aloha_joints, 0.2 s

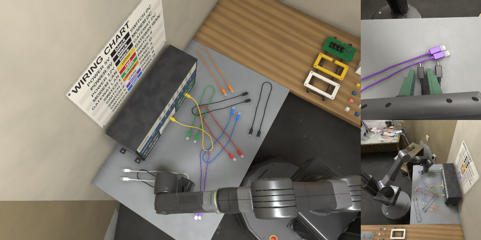R joints -50 59 59 14 88 -154, 411 402 777, -47 -17 -87, -34 94 0, 23. Torso joints 358. Base. Camera 436 434 1878, 23 -20 -95, -68 -73 -1
[-0.868, 1.032, 1.037, 0.249, 1.536, -2.693, 0.21, 0.358, 0.000, 0.000, 0.000]

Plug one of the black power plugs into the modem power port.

[-0.868, 1.032, 1.034, 0.249, 1.540, -2.692, 0.00, 0.358, 0.000, 0.000, 0.000]
